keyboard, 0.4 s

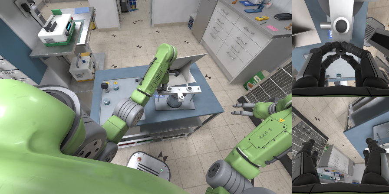R 503 486 214, 30 90 32, -90 15 42, 126, tips 18 -74 147, 18 74 147, -18 74 147, -18 -74 147. L 92 570 434, 0 100 -1, 1 -1 -100, 3, tips 19 9 145, 18 -10 145, -18 -8 145, -18 10 146. Base. Head 23 57. Camera 766, 0 84 54, 100 0 0

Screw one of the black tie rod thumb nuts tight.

L> s1 e45 x3 index 0 1 0 ring 0 -1 0
